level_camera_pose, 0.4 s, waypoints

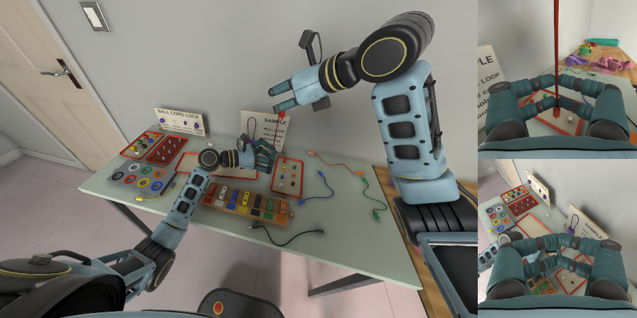R 100 183 394, -47 62 63, 80 0 60, 0, tips 19 -3 110, 19 6 111, -19 5 110, -19 -5 111. L 126 366 385, 98 4 17, 17 0 -99, 0, tips 19 7 111, 19 -9 111, -19 -8 111, -19 8 111. Base. Camera 515, 0 71 70, 100 0 0
R525546348453562563580500560000t500500500i500500500m500500500r500500500 L531591346598504517517500401000t500500500i500500500m500500500r500500500 B500500500

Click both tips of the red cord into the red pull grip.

R526549347450559563579501562000t500515486i500478477m500480479r500520479 L529591346598505518518500402000t500485487i500521481m500520481r500480481
